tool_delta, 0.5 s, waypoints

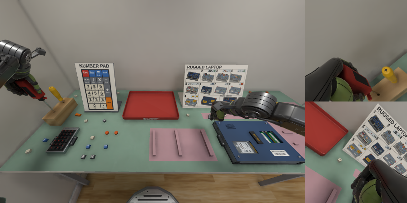R 303 410 325, 0 100 -1, 1 1 100, 0, tips 21 44 80, 17 46 124, 6 43 75, -10 41 66, -23 39 59. L -605 310 422, -2 100 1, 99 2 -11, 36, tips 14 -21 124, 22 -72 125, 5 -72 126, -13 -65 121, -28 -68 109. Base. Head 0 42. Camera 1319, 0 67 74, 100 0 0

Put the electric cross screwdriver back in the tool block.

R500500500500500500500t500500501i500502501m500500500r500499501l500500501 L498502510501499500485t504460484i498521494m501516495r501504499l500500500 B500500500
